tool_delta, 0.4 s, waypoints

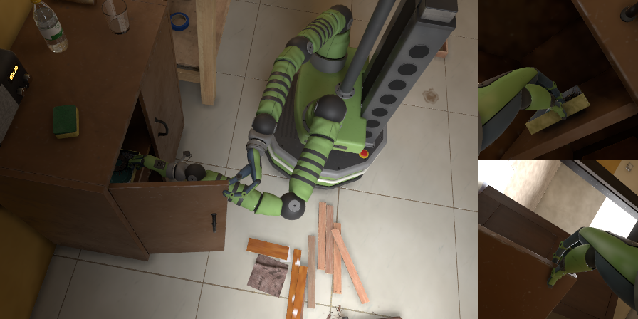R 15 1185 473, -82 3 -57, 57 0 -82, 20, tips 15 16 147, 24 50 144, 6 51 144. L -322 1483 678, -70 70 14, 69 72 -12, 4, tips 16 -33 146, 23 -52 144, 6 -52 144. Camera 2010, 4 90 44, 100 -5 0

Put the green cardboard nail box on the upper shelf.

R501500500499500500485t502518501i497488495m500494497 L500506524501499500496t500496500i500502499m500502499
